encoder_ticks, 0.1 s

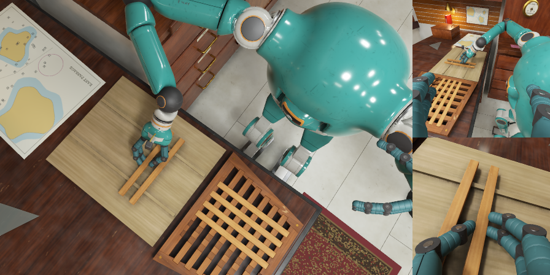R joints 81 94 -67 134 -138 56 -31, 527 -275 812, 65 7 -76, 32 -93 18, 14, tips 0 -16 145, 12 18 147, -12 13 147. L joints 48 66 55 137 -42 87 -85, 267 204 1128, 19 -91 -38, -98 -21 3, 126, tips 0 75 145, 12 -74 147, -12 -74 147. Torso joints 362. Base. Camera 601 21 1836, -23 -19 -95, -64 77 0
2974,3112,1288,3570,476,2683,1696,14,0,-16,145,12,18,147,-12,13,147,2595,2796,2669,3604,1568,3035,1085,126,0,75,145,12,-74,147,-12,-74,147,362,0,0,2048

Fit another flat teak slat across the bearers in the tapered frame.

2975,3113,1289,3571,478,2684,1695,0,0,-11,143,12,18,147,-12,7,145,2595,2796,2669,3604,1568,3035,1085,126,0,75,145,12,-74,147,-12,-74,147,362,0,0,2048
